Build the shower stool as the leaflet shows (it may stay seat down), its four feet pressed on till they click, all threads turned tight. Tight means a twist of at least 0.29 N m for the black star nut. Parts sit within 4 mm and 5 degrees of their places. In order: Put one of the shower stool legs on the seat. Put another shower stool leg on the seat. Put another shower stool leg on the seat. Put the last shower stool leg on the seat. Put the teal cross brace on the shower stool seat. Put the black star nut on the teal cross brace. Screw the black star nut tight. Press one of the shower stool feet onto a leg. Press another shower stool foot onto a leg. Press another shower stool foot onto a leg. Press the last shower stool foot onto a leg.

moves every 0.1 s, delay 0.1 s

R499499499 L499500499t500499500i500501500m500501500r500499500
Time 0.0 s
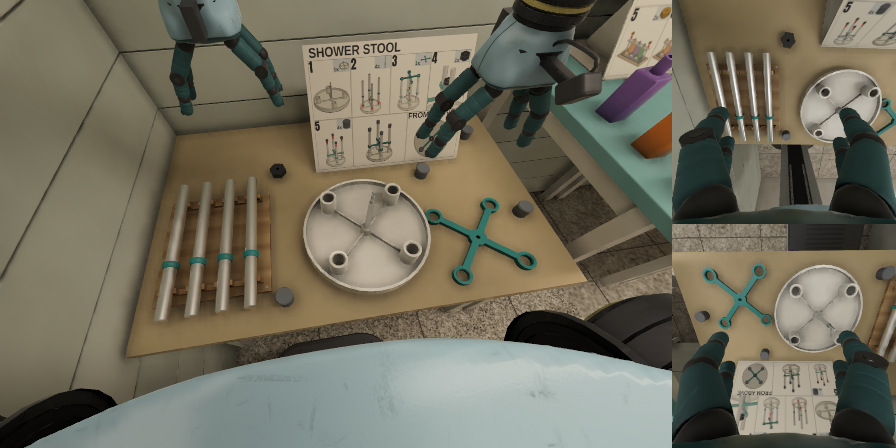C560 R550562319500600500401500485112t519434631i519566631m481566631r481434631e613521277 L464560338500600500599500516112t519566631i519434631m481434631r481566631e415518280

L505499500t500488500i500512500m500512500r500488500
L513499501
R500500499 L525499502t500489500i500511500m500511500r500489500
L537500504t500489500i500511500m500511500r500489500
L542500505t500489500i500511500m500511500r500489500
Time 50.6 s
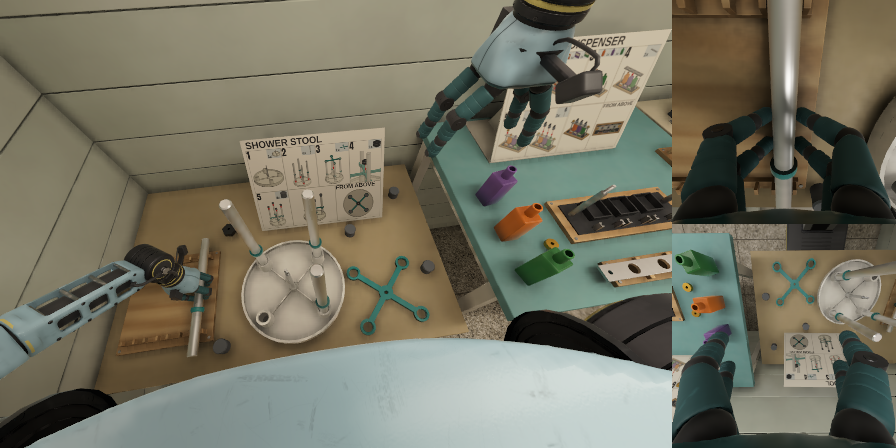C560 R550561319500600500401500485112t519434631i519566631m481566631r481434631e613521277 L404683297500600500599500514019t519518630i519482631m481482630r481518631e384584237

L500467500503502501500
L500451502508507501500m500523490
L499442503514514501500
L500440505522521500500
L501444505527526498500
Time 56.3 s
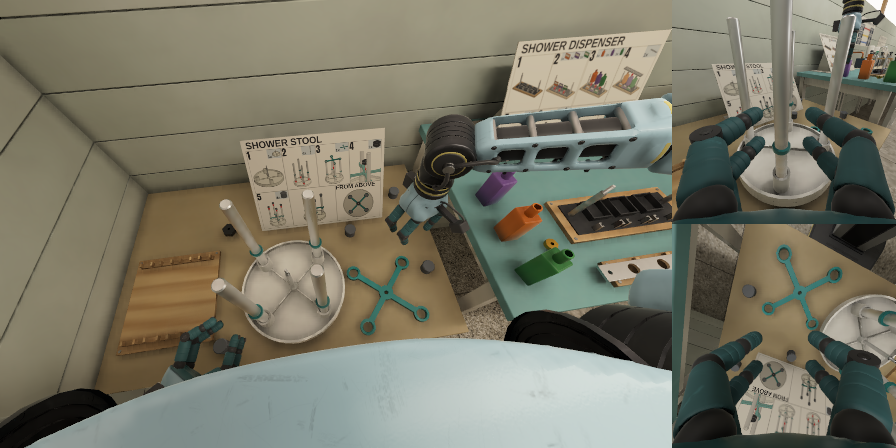C560 R543627314501600499419500441045t519471631i519532631m481532631r481468631e610544292 L447636259543504590590499457043t519530631i519470631m481470631r481530631e379573220

R495575470501479501500t500502499i500497499m500497499r500503499e490540511 L510501454496471502500
R495573469501479501500t500498501i500500501m500500501r500500501e490545508 L509501465496477502500
R495572469501480501500i500504501m500504501r500496501 L506500474498483501500
R496566474501483501500 L504500485499490500500
R497558479501487501500e487537502 L502501492
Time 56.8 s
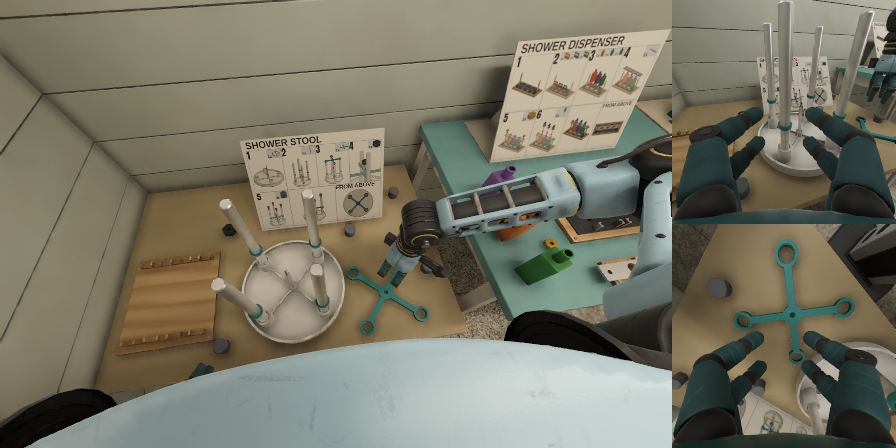C560 R540659301501600499441500419041t519471631i519529631m481529631r481471631e604562297 L449637245512509599599500488043t519530631i519470631m481470631r481530631e386587216

R498545487501492501500e491531498
R499532493
R500519497
hold
hold
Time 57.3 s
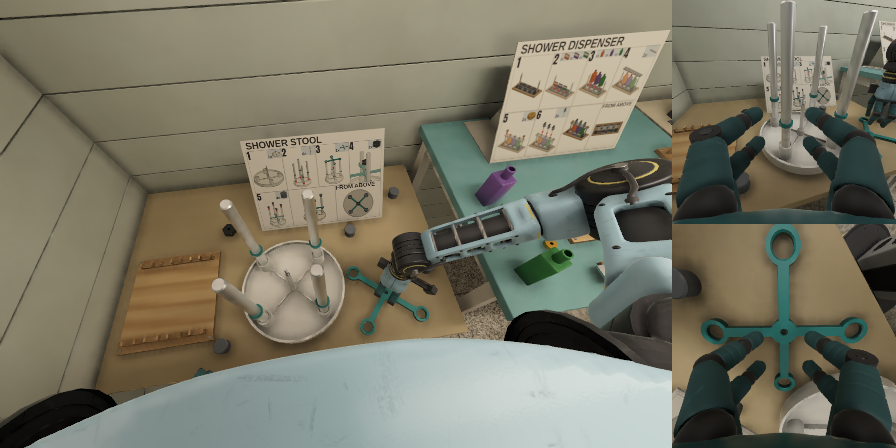C560 R540673298500600500447500415042t519471631i519529631m481529631r481471631e600572297 L450637244511509599599500489043t519530631i519470631m481470631r481530631e387588215

hold
R500511500
R500523500
R501532499
R501533499
R500530499
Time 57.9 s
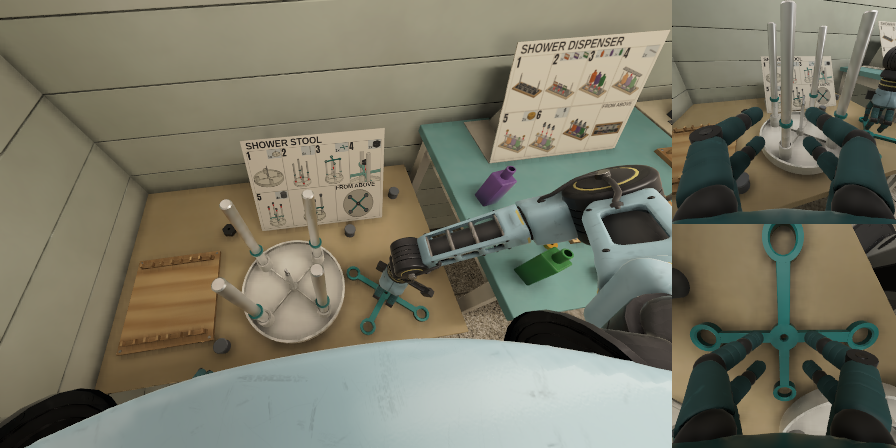C560 R540681298500600500446500416042t519471631i519529631m481529631r481471631e597577297 L450637244511509599599500489043t519530631i519470631m481470631r481530631e387588215

R500525499e488513501
R500516499
hold
hold
hold
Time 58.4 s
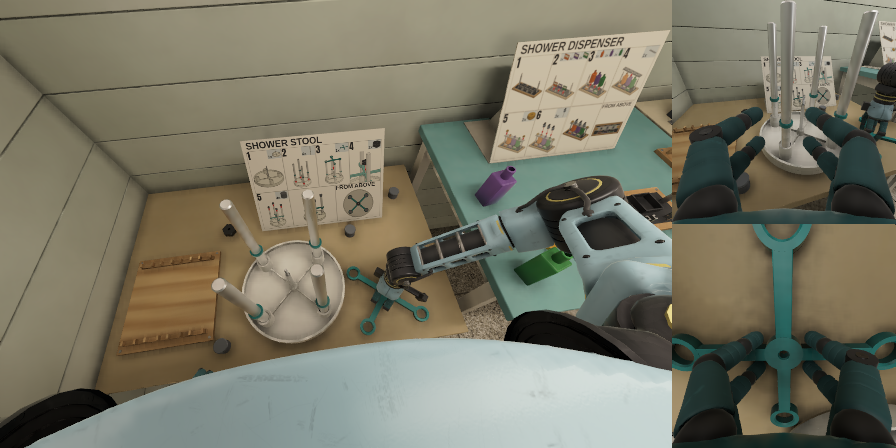C560 R540689298500600500447500415042t519471631i519529631m481529631r481471631e594580297 L450637244511509599599500489043t519530631i519470631m481470631r481530631e387588216

Rt500505500i500496500m500496500r500505500
hold
Ri500496500m500496500
Rt500505500i500496500m500496500r500505500
Rt500505500i500496500m500496500
Rt500505500i500496500m500496500r500504500
Rt500505500i500496500m500496500r500504500
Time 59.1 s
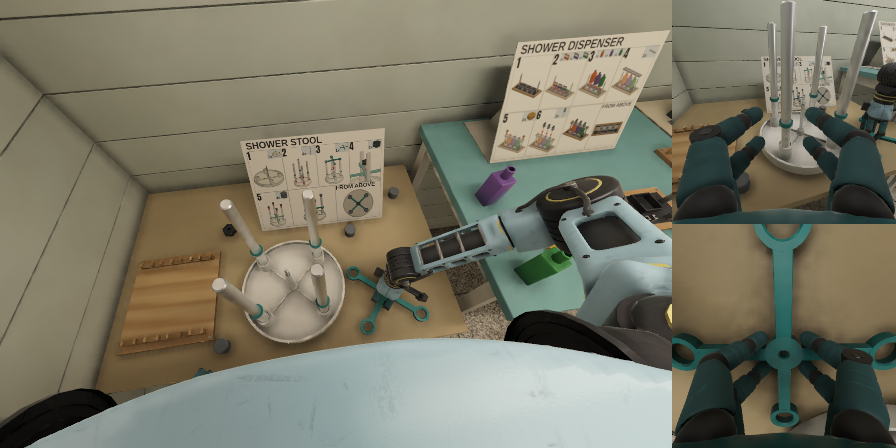C560 R540689298500600500447501415028t519478631i519522631m481522631r481479631e594580297 L450637244511509599599500489043t519530631i519470631m481470631r481530631e387588216

Rt500505500i500496500m500496500r500504500
Rt500505500i500496500m500496500r500504500
Rt500505500i500501500m500496500r500499500
Rt500505498i500493498m500494498r500507498
Rt500513495i500481493m500482493r500520492
Rt500520491i500470486m500471486r500530485
Rt500520491i500469485m500470485r500530485
R501499500r500527486
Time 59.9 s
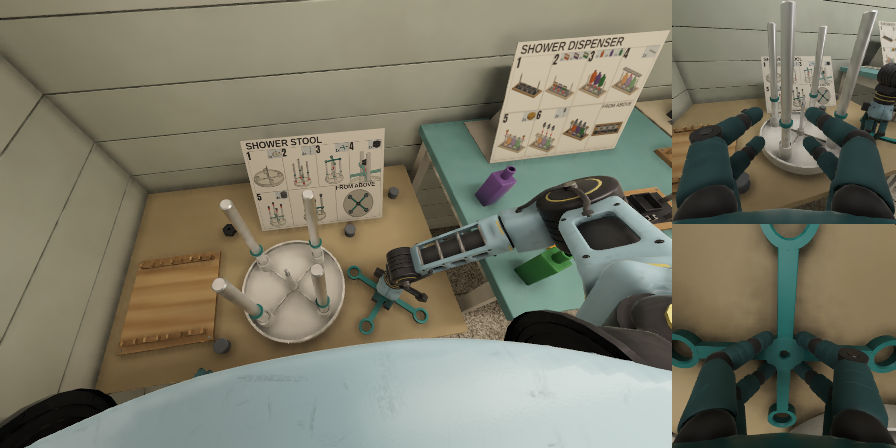C560 R540689298500600500447500415021t520483630i519519630m481517630r481485629e594580297 L450637244511509599599500489043t519530631i519470631m481470631r481530631e387588216

R501490500m500473486r500525487
R500477501
R497458505500502500500
R493444511500503500500e515471503
R487435520500506500500e511467506
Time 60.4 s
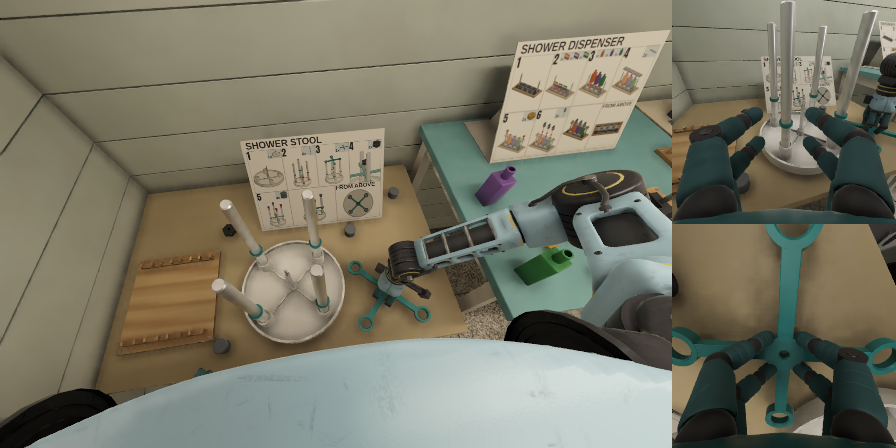C560 R539677300500600500445500417020t520483630i519519630m481517630r481485630e598574297 L449637244511509599599500489043t519530631i519470631m481470631r481530631e387588215

R482432528500508500500e505467509
R479431532500509500500e500468510
R477430533500509500500
R475429531499507500500
R474429529499505500500
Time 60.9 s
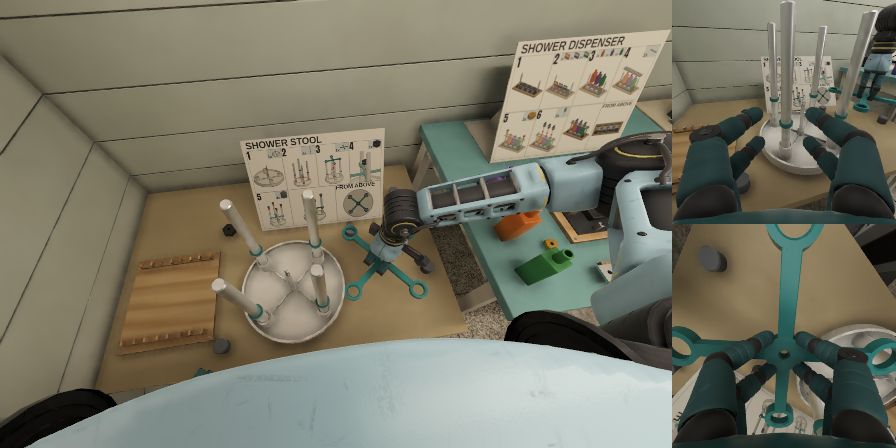C560 R530647313500600501435500424020t520483630i519519630m481517630r481485630e599561301 L450637244511509599599500489043t519530631i519470631m481470631r481530631e387588215

R474428525
R474427522e484470513
R473426520500499500500e480469512
R472425517500498500500e476469512
R468426513500497500500i501470484m501473486r501525487e472471512
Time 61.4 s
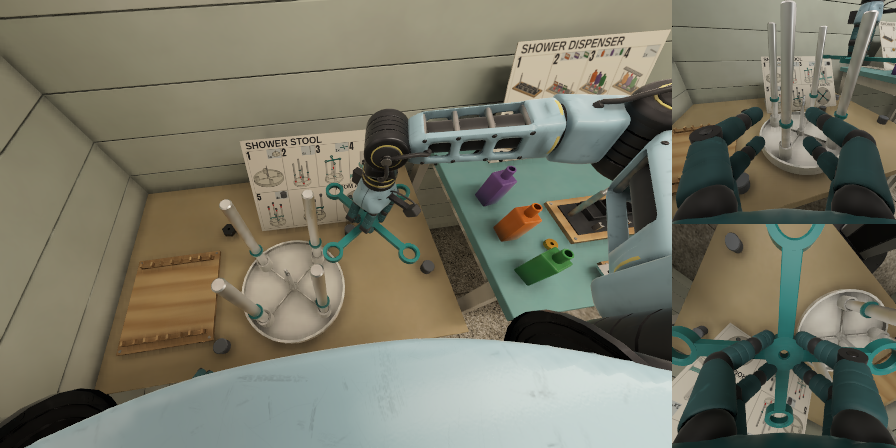C560 R520619323500600500434500425020t520483630i519519630m481517630r481485630e594551305 L450637244511509599599500489043t519530631i519470631m481470631r481530631e387588215

R463429506500497500500e466471512
R455436496500496500500e459472512
R447445485500496500500t498518492i501470485m501473486r501525487e452474511
R441462472e446480510
R438478461500497500500e442485507
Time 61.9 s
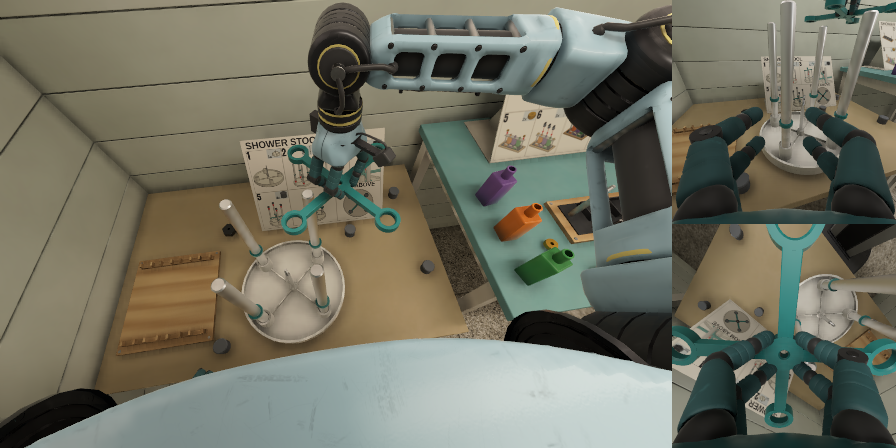C560 R499589321500600500438500422020t520483630i519519630m481517630r481485630e574536311 L450637244511509599599500489043t519530631i519470631m481470631r481530631e387588215

R438493454i501470484m501473486r501525487
R441502452500498501500i501470484m501473486r501525487
R450510458500498501500i501470484m501473486r501525487
R461517466i501470484m501473486r501525487
R478520480i501470484m501473486r501525487
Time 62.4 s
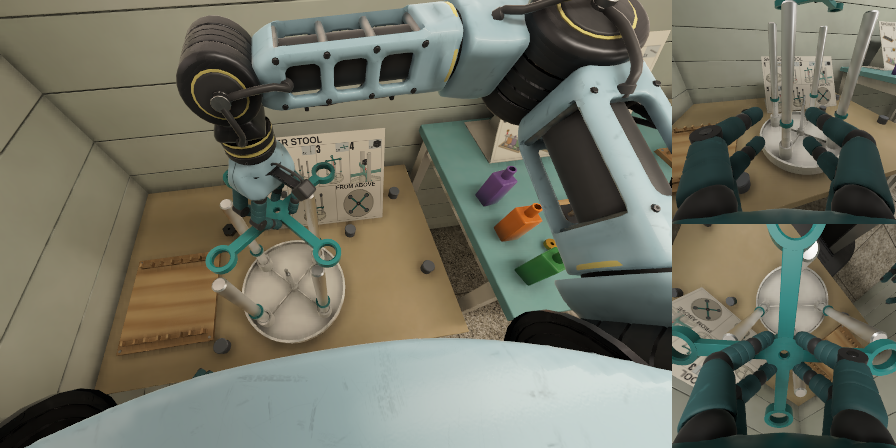C560 R475591303501600500440501420020t519483630i519519630m481517630r481485630e550534311 L450637244511509599599500489043t519530631i519470631m481470631r481530631e388588215

R491520490i501470484m501473486r501525487
R499514497i501470484m501473486r501525487
Ri501470484m501473486r501525487
Ri501470484m501473486r501525487
Ri501470484m502473486r502525487
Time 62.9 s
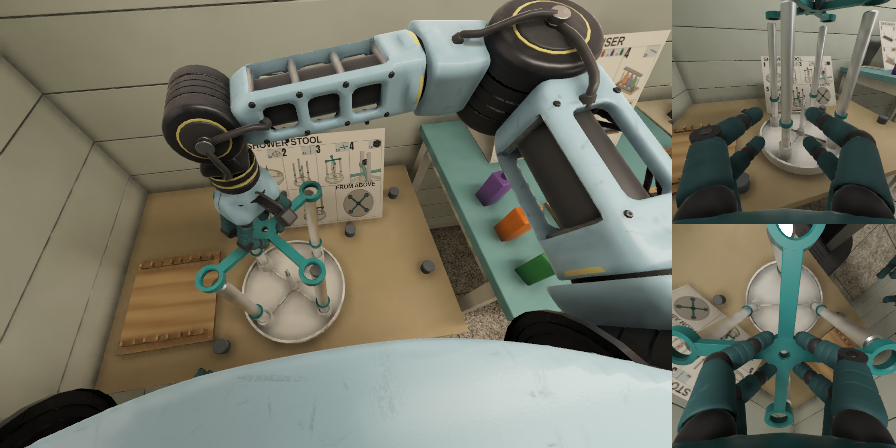C560 R472596301500600500441500420020t519483630i519519630m481517630r481485630e547537311 L450637244511509599599500489043t519530631i519470631m481470631r481530631e387588215

Ri502470484m502473486r502525487
Ri502470485m502473486r502525488
Ri502470485m502473486r502525488
R502499499i502470484m502473486r502525488
R503499499i502470484m502473486r502525487
Ri502470484m502473486r502525487
Ri502470484m502473486r502525487
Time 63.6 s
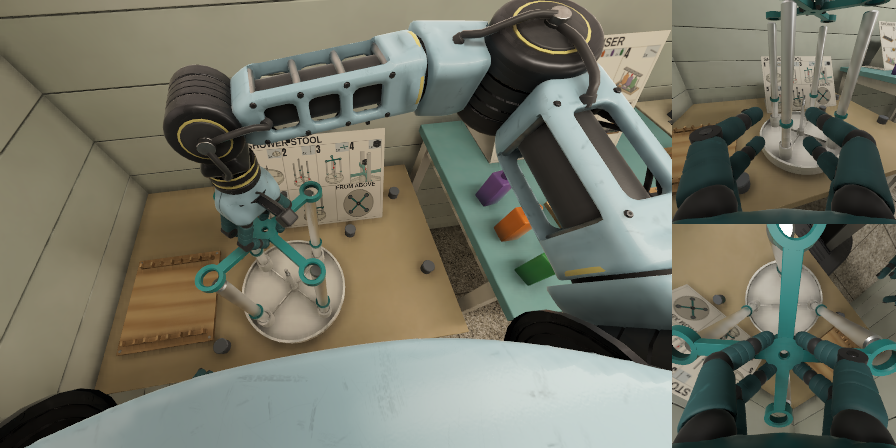C560 R472596301500600500441500420020t519483630i519519630m481517630r481485630e548537311 L450637244511509599599500489043t519530631i519470631m481470631r481530631e387588215

Rt498518493i502470485m502473486r502525488
Ri502470485m502473486r502525488
Ri502470485m502473486r502525488
R501500499500499500500i502470484m502473486r502525487
R502503499500497501500i502470484m502473486r502525487
R502506499499495501500i502470484m502473486r502525487
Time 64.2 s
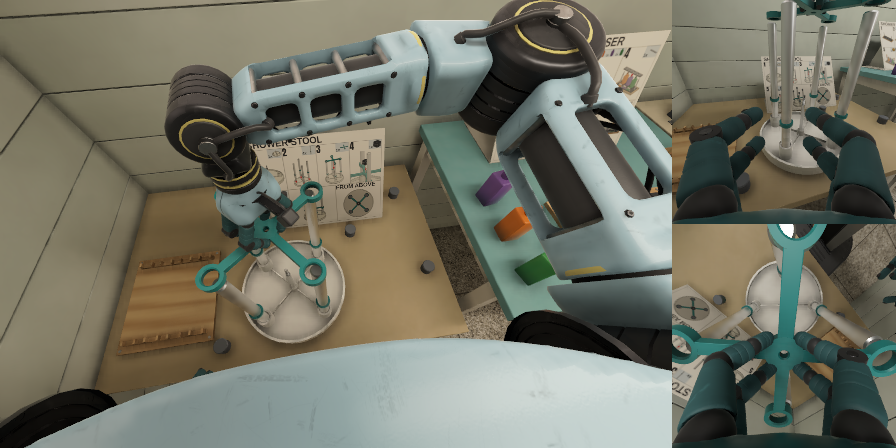C560 R472596301500600500441500419020t519482630i519518630m481517630r481485630e548537311 L450637244511509599599500489043t519530631i519470631m481470631r481530631e387588215

R503508499499495501500i502470485m502473486r502525487
R502509499i502471485m502473486r502525487
R502511499i502471485m502473486r502525487
R501514499500499500500i502471485m502473486r502525488
R501519499i502471485m502472486r502525488
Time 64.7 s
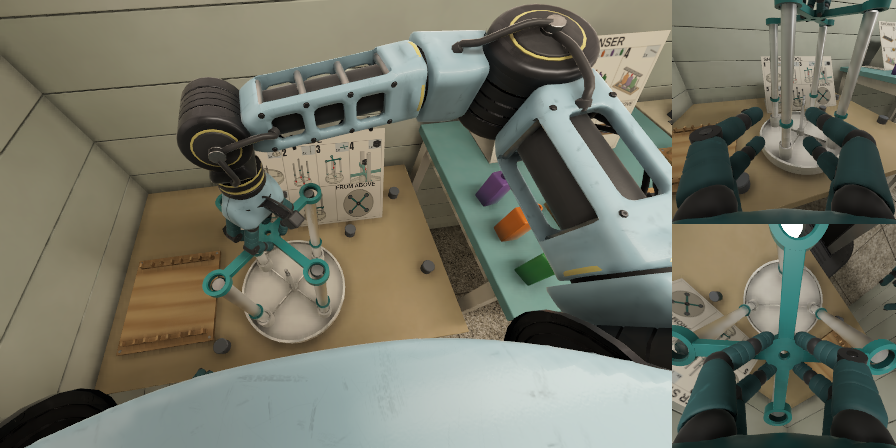C560 R472600301500600499445499416019t519483630i519518630m481518630r481485630e548539312 L450637244511509599599500489043t519530631i519470631m481470631r481530631e387588215

R501527500t499516494i502471485m502471485r502525488
R501537499i502470484m502470484r502523488 L501499500
R501543499i502471485m502470484r502524488
R501545498i502471485m502471485r502525488
R501545498i502471485m502471484r502525487
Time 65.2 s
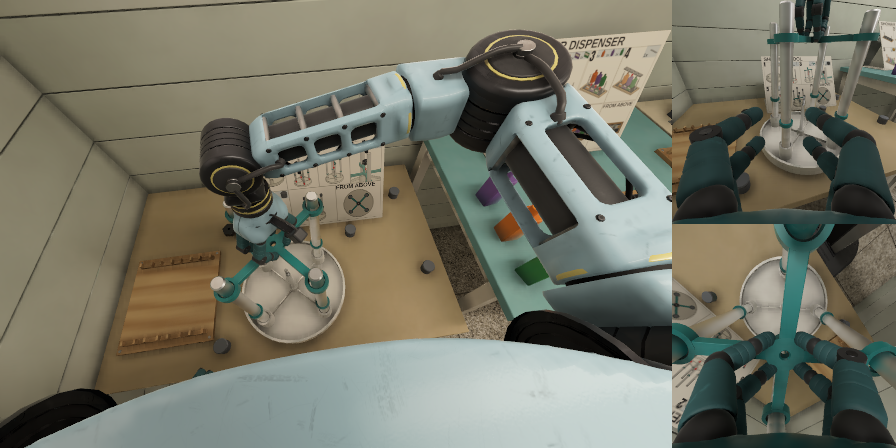C560 R472615301500600499446499416018t519484630i519518630m481518630r481485630e547546312 L450637244511509599599500489043t519530631i519470631m481470631r481530631e387588215

R502546498i502471485m502471484r502525487
R502546499i502472485m502471484r502525487
R502546499i502472485m502471484r502525487
R501545498i502472485m502471485r502525488
R501544498i502472485m502471485r502525488
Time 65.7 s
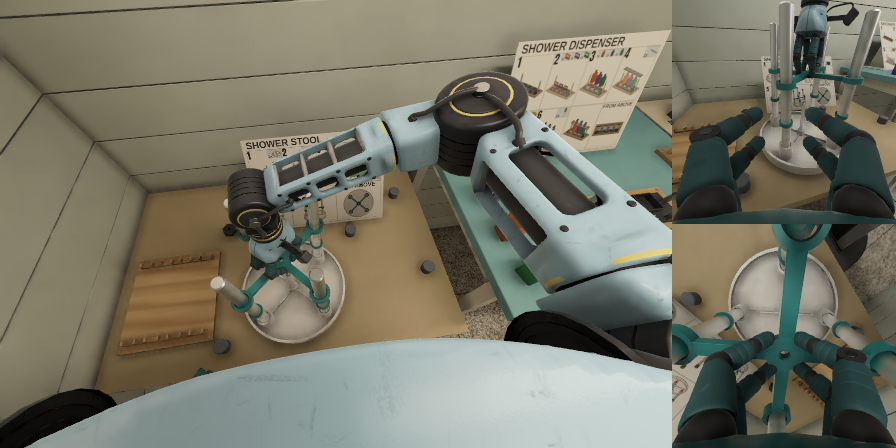C560 R472635301500600499446499416018t519483630i519517630m481518630r481485630e544557312 L450637244511509599599500489043t519530631i519470631m481470631r481530631e387588215

R501539498i502472485m502471484r502525487
R502532498i502472485m502471484r502525487
R502525498i502472485m502471484r502525487
R502521498i502472485m502471484r502525487
R501515499i502472485m502471484r502525487
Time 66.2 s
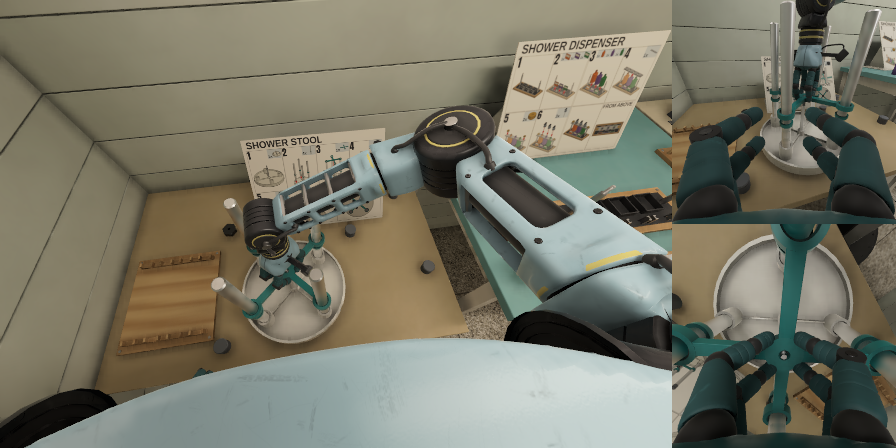C560 R472650301500600499447499415018t519483630i519517630m481518630r481485630e542564310 L450637244511509599599500489043t519530631i519470631m481470631r481530631e387588215

Ri502472485m502471484r502525487
R501503499i502472485m502471484r502525487
Ri502472486m502472485r502525488
Ri502472486m502472485r502525488
Ri502472486m502472485r502525488
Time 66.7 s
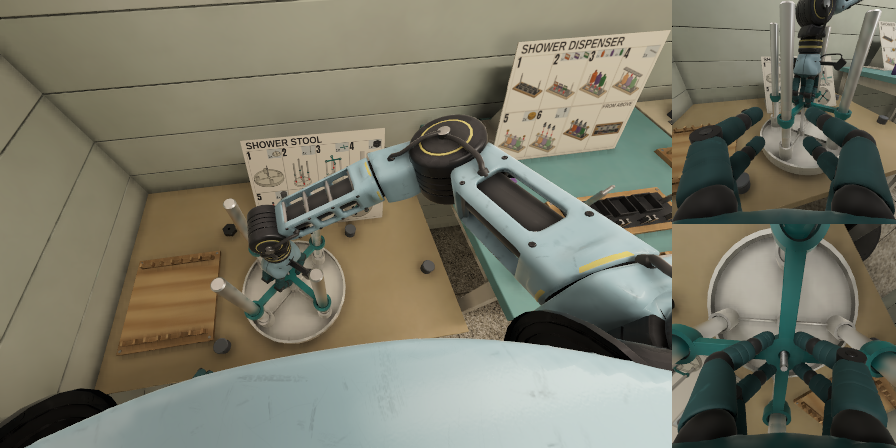C560 R472653301499600499447499415018t519483630i519517630m481517630r481485630e541566310 L450637244511509599599500489043t519530631i519470631m481470631r481530631e387588215

Ri502472486m502472485r502525487
Ri502472486m502472485r502525487
Ri502472486m502472485r502525487
Ri502472486m502472485r502525487
R501499499500500500500i502472486m502472485r502525487
Ri502472486m502471485r502525487
Ri502472486m502471485r502525487
Ri502472486m502471485r502526487
R501499499500500500500i502472485m502471484r502526487
Ri502472485m502471484r503526487
Ri502472486m502471485r503526487
Ri502472486m502471485r503526487
R501500499t499512495i502480491m502479490r502519492
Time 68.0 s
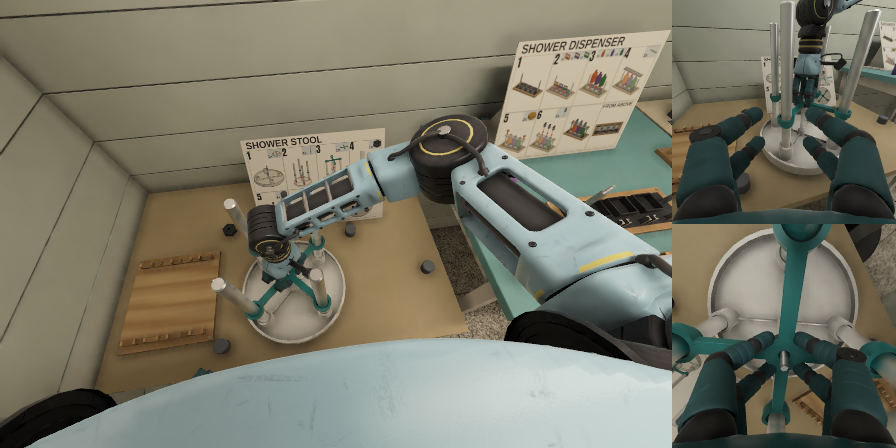C560 R472653301499600499448499415018t519483630i519517630m481517630r481484630e542565310 L450637244511509599599500489043t519530631i519470631m481470631r481530631e387588215

R501500499500502500500t500504499i501494498m501494498r501506498
R501501499t500499500i500501500m500501500r500499500
R501501499500502500500t500497500i500503500m500503500r500497500
Rt500495500i500505500m500505500r500494500
Rt499489500i500512500m500511500r500486500
Rt499488501i500513501m500510501r500485501
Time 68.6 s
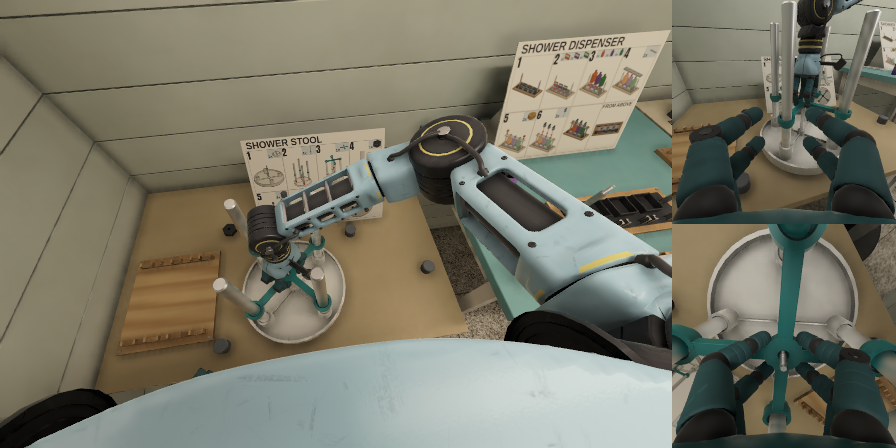C560 R472653301499600499446499416028t519478630i519522630m481522630r481480630e541566310 L450637244511509599599500489043t519530631i519470631m481470631r481530631e387588215

Rt499493501i500508501m500507501
Rt500498501i500503501r500497501
Rt500501500i500499500m500501500r500501500
Ri500499500
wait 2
R501499499
R501495499
R501482499
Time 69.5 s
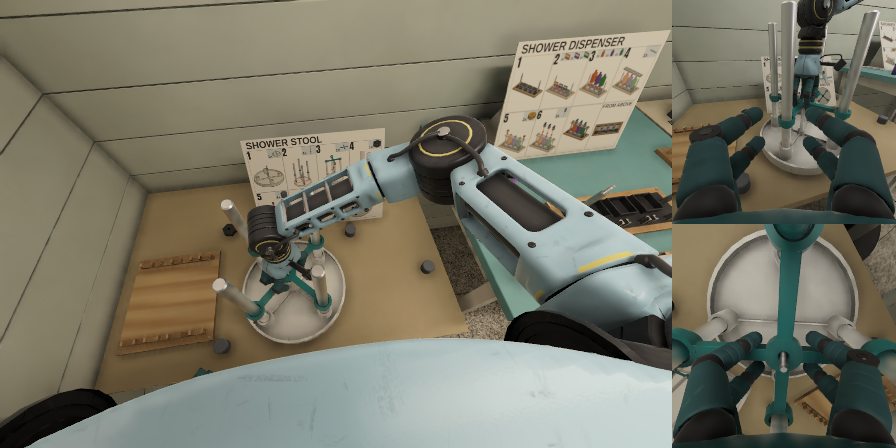C560 R472653300500600499446499416044t518470631i519530631m481530631r481469631e541566310 L450637244511509599599500489043t519530631i519470631m481470631r481530631e387588215

R501466500
R501447500
R501433499
R501424499
R501420499
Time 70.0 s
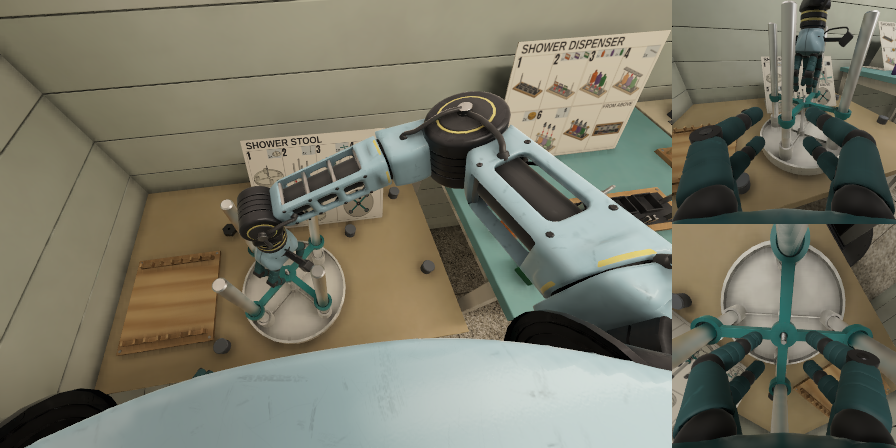C560 R472634301499600500446499416044t518470631i519530631m481530631r481470631e546554312 L450637244511509599599500489043t519530631i519470631m481470631r481530631e387588215

R501418499
R503418500
R508420501
R518425505
R537439512
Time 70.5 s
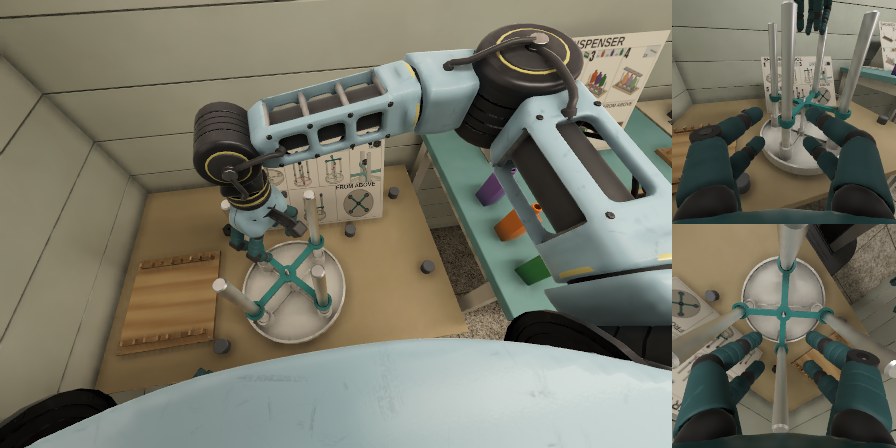C560 R474599301499600500446499416044t518470631i519530631m481530631r481470631e551538312 L450637244511509599599500489043t519530631i519470631m481470631r481530631e387588215

R555456520500499499500
R570473523
R577485524
R579496521
R580505518499501498500
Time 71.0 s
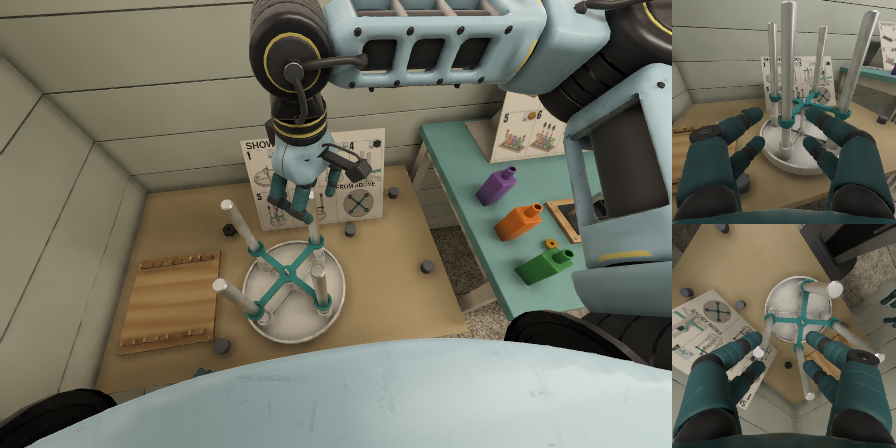C560 R499583310498600500446499416044t518470631i519530631m481530631r481470631e579535309 L450637244511509599599500489043t519530631i519470631m481470631r481530631e387588215

R580513515
R580517513500501498500
R579520511e565517456
R576520511e557514452
R569519509
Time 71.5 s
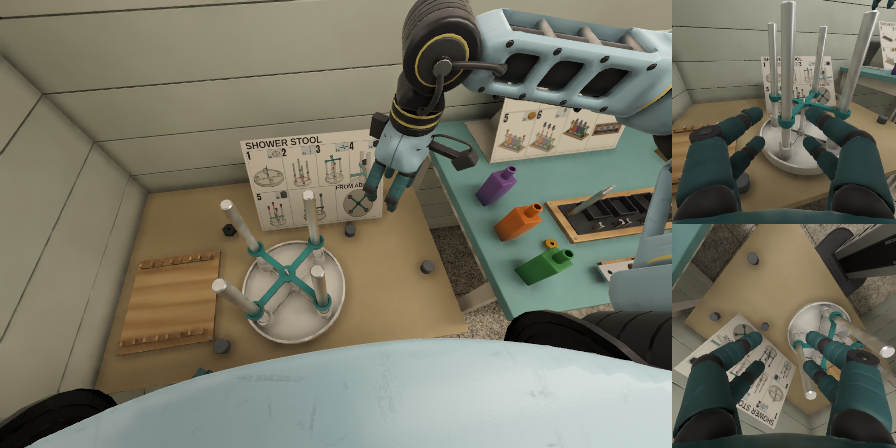C560 R533589317499600500445499416044t518470631i519530631m481530631r481470631e609542293 L449637244511509599599500489043t519530631i519470631m481470631r481530631e387588215

R558516508
R543512505
R529508504
R516504502
hold
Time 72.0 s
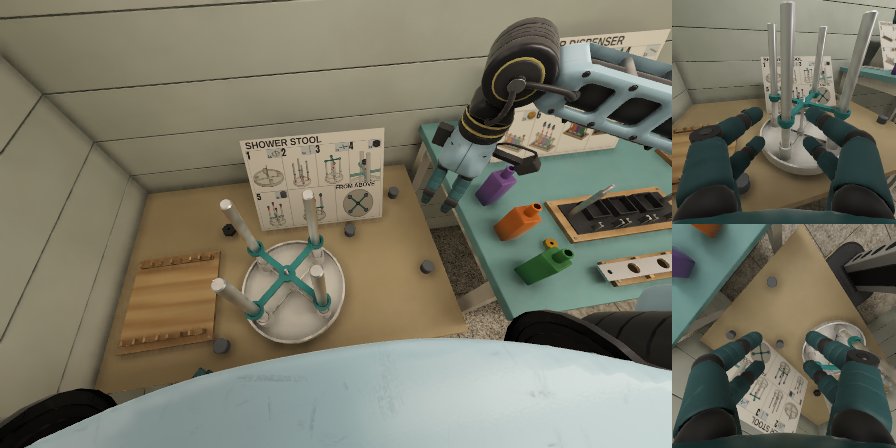C560 R553595320499600500445500416044t518470631i519530631m481530631r481470631e619546280 L449636244511509599599500489043t519530631i519470631m481470631r481530631e387588216

R502500499
hold
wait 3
R499500499
hold
R499500499
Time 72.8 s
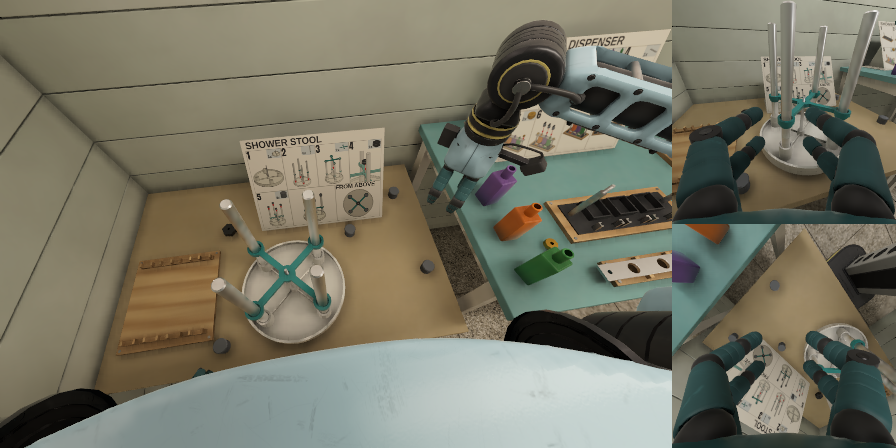C560 R554595320500600500445500416044t518470631i519530631m481530631r481470631e619546280 L449637244511509599599500489043t519530631i519470631m481470631r481530631e387588215

hold
hold
B499500498
B496500488
B491500472
B485500454
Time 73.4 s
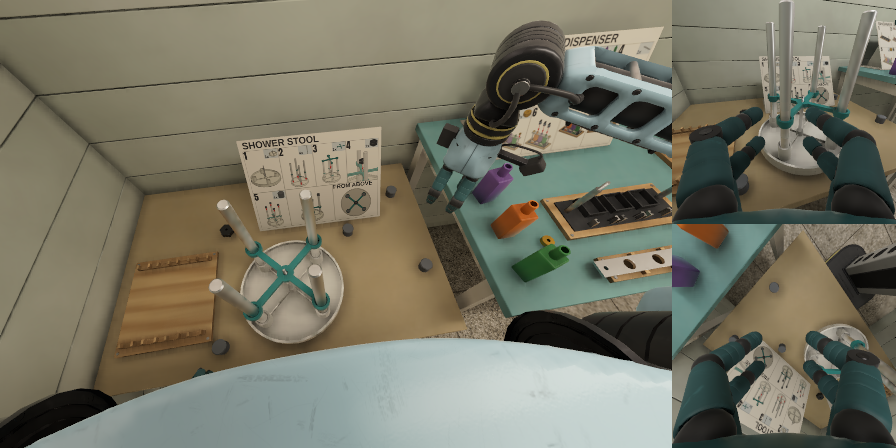C560 R554595320500600500445500416044t518470631i519530631m481530631r481470631e619546279 L450637244511509599599500489043t519530631i519470631m481470631r481530631e387588214

B480499443
B479499438
B481500442
B484500452
B489500468
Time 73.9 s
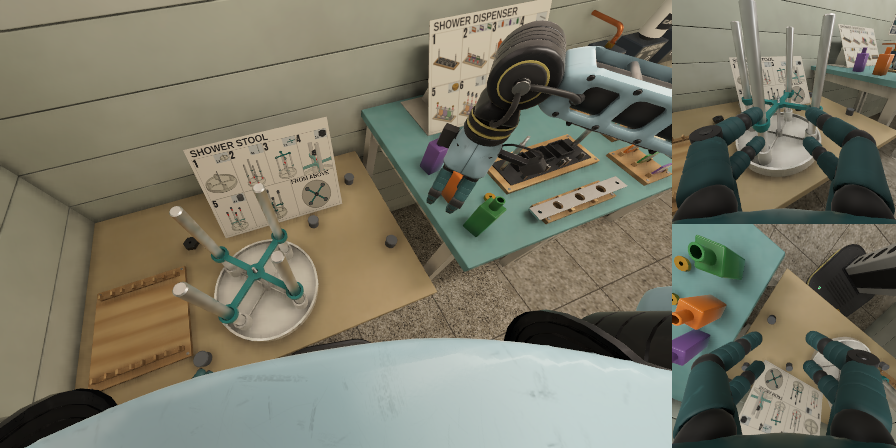C560 R554595320500600500445500416044t518470631i519530631m481530631r481470631e617547284 L449636244511509599599500489043t519530631i519470631m481470631r481530631e386588215

hold
hold
hold
hold
hold
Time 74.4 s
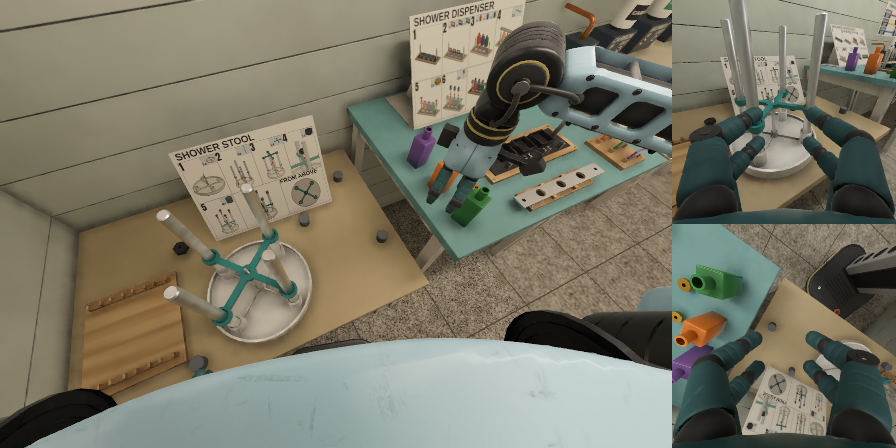C560 R554595320500600500445500416044t518470631i519530631m481530631r481470631e619546280 L450637244511509599599500489043t519530631i519470631m481470631r481530631e387588215

hold
hold
hold
L499501501
L492504505498501501500
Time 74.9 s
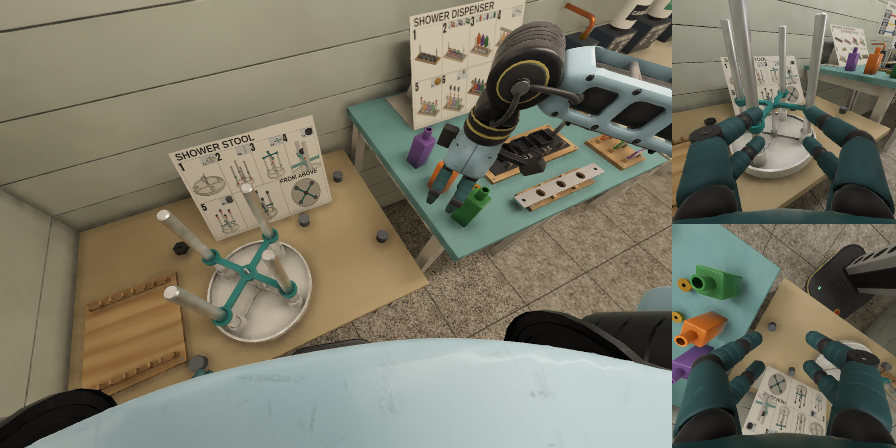C560 R554595320500600500445500416044t518470631i519530631m481530631r481470631e619546280 L449637244511509599599500489043t519530631i519470631m481470631r481530631e387588215

L482509510495501501500
L467516519490502502500
L455522527487503503500
L446527534484504505500
L442529537483504505500
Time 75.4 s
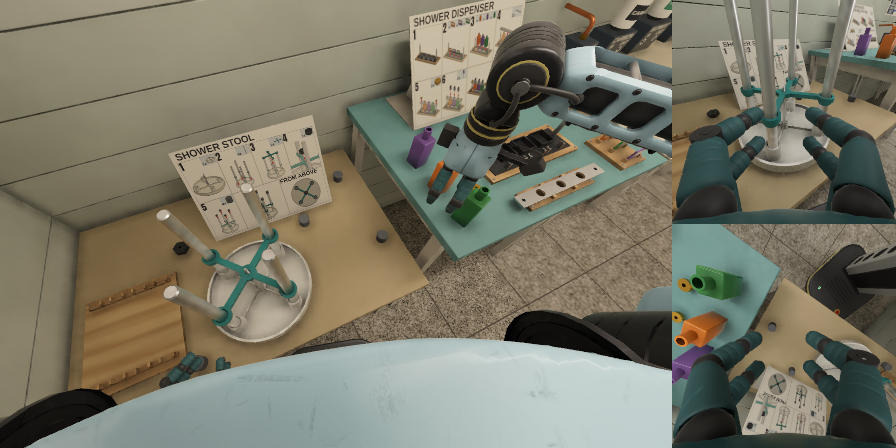C560 R554595320500600500445500416044t518470631i519530631m481530631r481470631e619546280 L435644253515523596599502485043t519530631i519470631m481470631r481530631e380575218

L441529540482504506500
L442528543481505506500
L444526547481505507500
L447524551480506507500
L453521557480507508500
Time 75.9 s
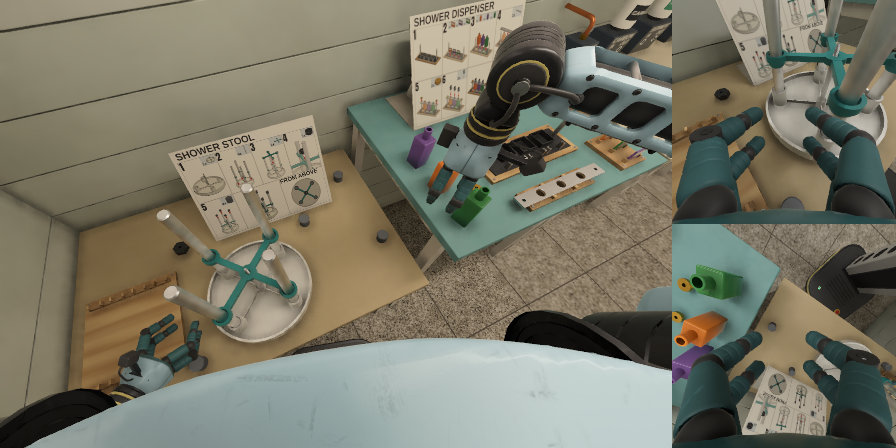C560 R554595320500600500445500416044t518470631i519530631m481530631r481470631e619546280 L411658273519549585597505475043t519530631i519470631m481470631r481530631e376559218

L458517563480508509500
L465513568480509510500
L470509570480509511500
L474505566480510512500
L476503561479511513500
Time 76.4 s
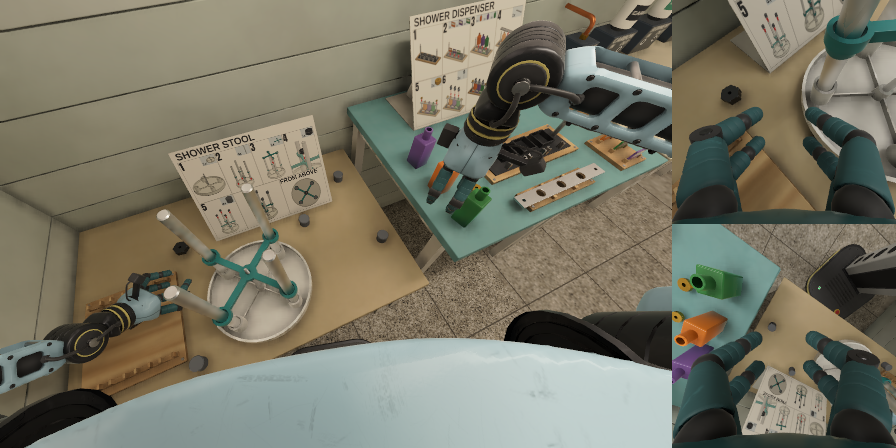C560 R554595320500600500445500416044t518470631i519530631m481530631r481470631e619546280 L396665303520574564591510460043t519530631i519470631m481470631r481530631e376561224

L475501555478511515500
L472499551476512518500
L473496545475513521500e512518552
L476495538475513523500e516514557
L479500531478512522500
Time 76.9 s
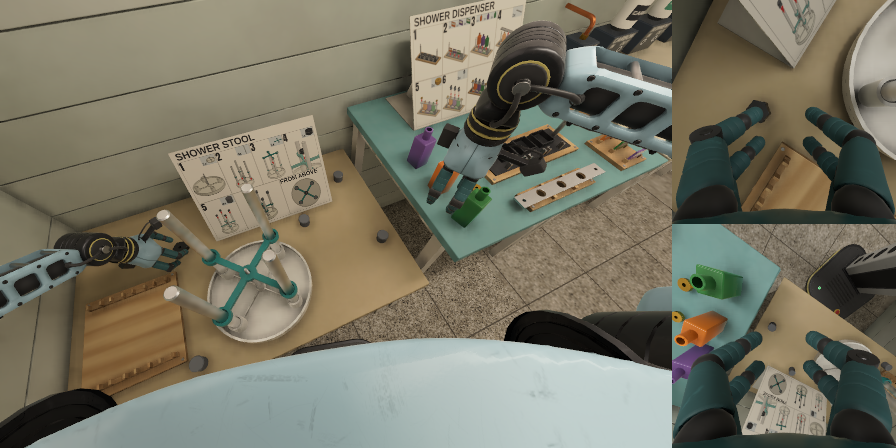C560 R554595320500600500445500416044t518470631i519530631m481530631r481470631e619546280 L385665324507595531578514439043t519530631i519470631m481470631r481530631e380570243

L482507525483510520500
L487514517489507514500
L493518510
L497516503498501504500
L499511500
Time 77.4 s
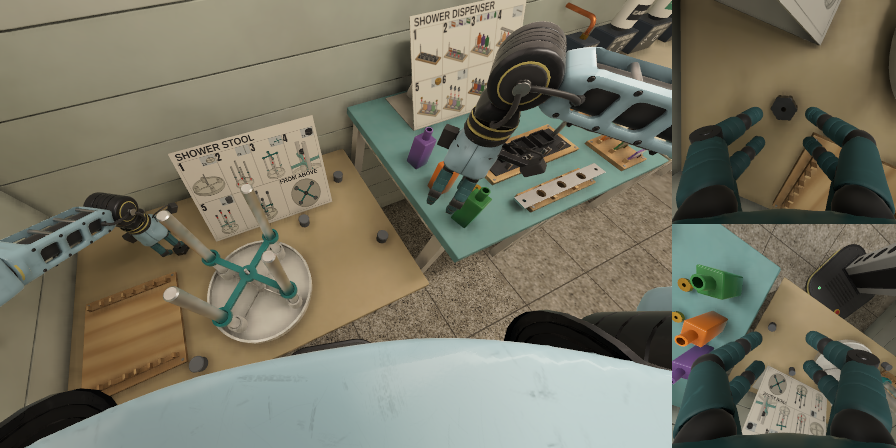C560 R554595319500600500445500416044t518470631i519530631m481530631r481470631e619546279 L379671331492599515569516429043t519530631i519470631m481470631r481530631e387576258

hold
hold
hold
L501501499
L499511499
L498522500
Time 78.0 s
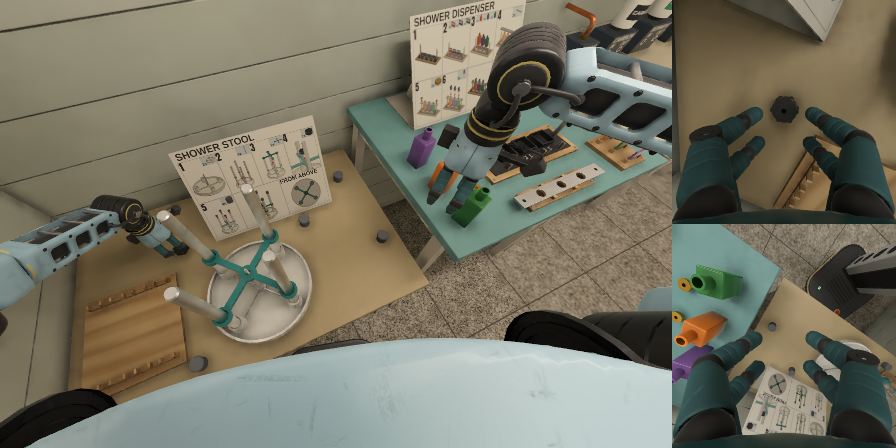C560 R554595320500600500445500416044t518470631i519530631m481530631r481470631e619546279 L379672331491598515568517429043t519530631i519470631m481470631r481530631e388577259

L497530502
L497532503
L498529503500500501500
L498524502
L499515501
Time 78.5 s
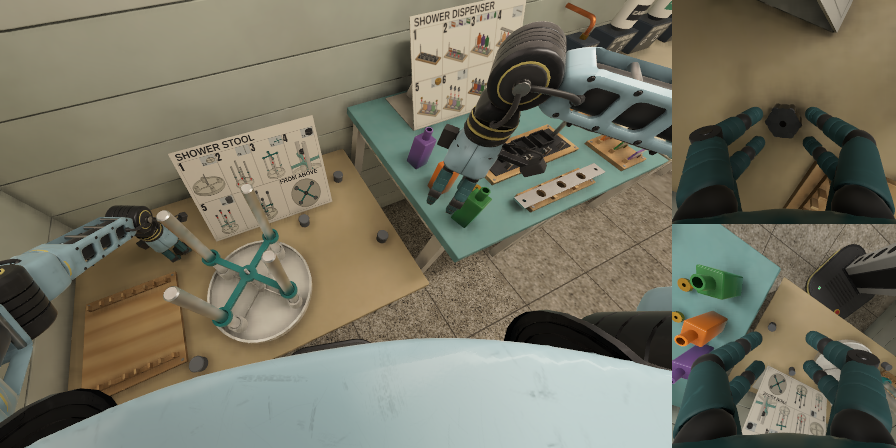C560 R554595320500600500445500416044t518470631i519530631m481530631r481470631e619546279 L377685332491599514569517429043t519530631i519470631m481470631r481530631e398586265

L499507500
hold
hold
hold
Lt500495500i500505500m500505500r500495500
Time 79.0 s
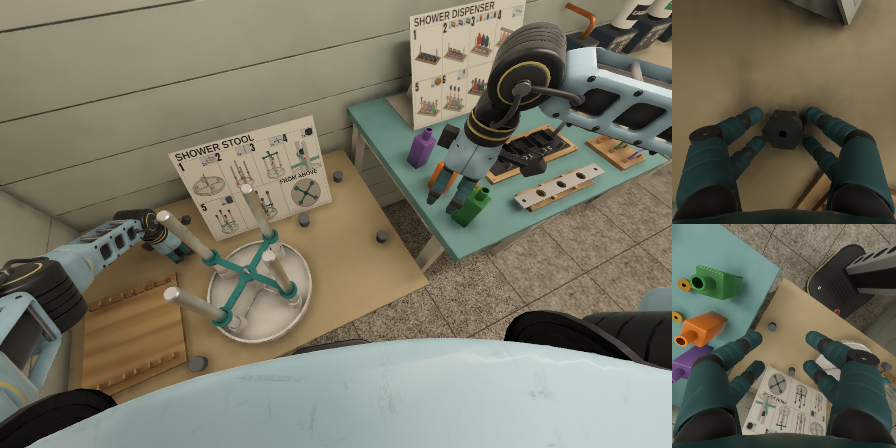C560 R554595320500600500445500416044t518470631i519530631m481530631r481470631e619546280 L377688333490598514568517429043t519530631i519470631m481470631r481530631e401587267

hold
Lt500495500i500505500
Lt500495500i500505500m500505500r500495500
Lt500495500i500505500m500505500r500495500
Lt500495500i500505500m500505500r500495500
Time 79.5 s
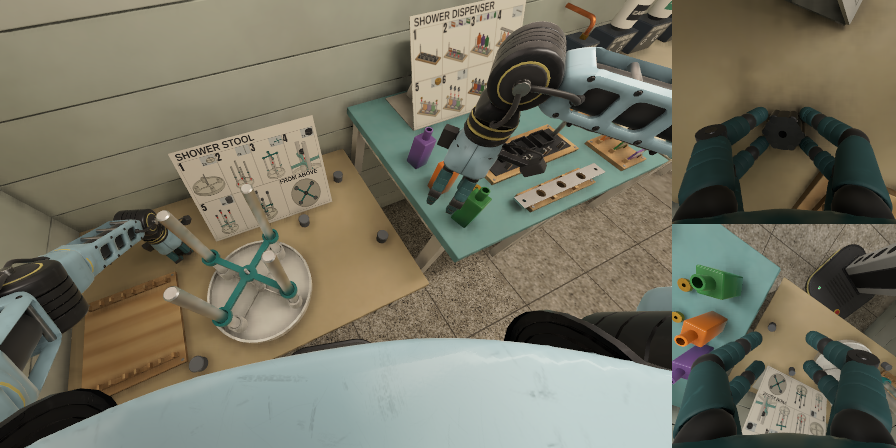C560 R554595320500600500445500416044t518470631i519530631m481530631r481470631e619546279 L377688333490598514568517429028t519522631i519477631m481477631r481523631e401587267

Lt500495500i500505500m500505500r500495500
Lt499500500i500501500m500505500r500495500
Lt500497499i500504499m500504499r500496499
Lt500491497i500514496m500512496r500488496
Lt500486495i500521492m500519492r500481492
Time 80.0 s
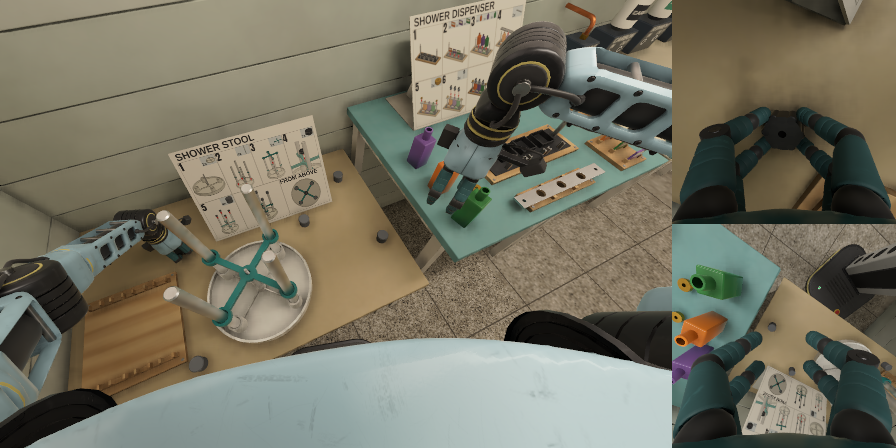C560 R554595320500600500445500416044t518470631i519530631m481530631r481470631e619546279 L377688333490598515568517429024t519519631i519479631m481480631r481520631e401587267

Lt500489496i500517494m500515494r500484494
L501497499i500516494
L502488498
L503475496500498500500
L504456496500489500500
